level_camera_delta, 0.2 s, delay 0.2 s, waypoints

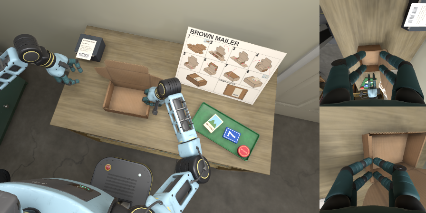R -43 922 295, -36 93 8, -91 -37 20, 0, tips 19 -8 130, 19 8 130, -19 8 130, -19 -8 130. L -351 781 358, 27 96 4, 21 -10 97, 29, tips 19 23 131, 19 -23 131, -19 -23 131, -19 23 131. Base. Camera 1840, 0 96 27, 100 0 0

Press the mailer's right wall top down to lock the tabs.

R504519499501500507504t500498501i500502501m500502501r500498501 L591443509522497509501t500500500i500500500m500500500r500500500 B500500500
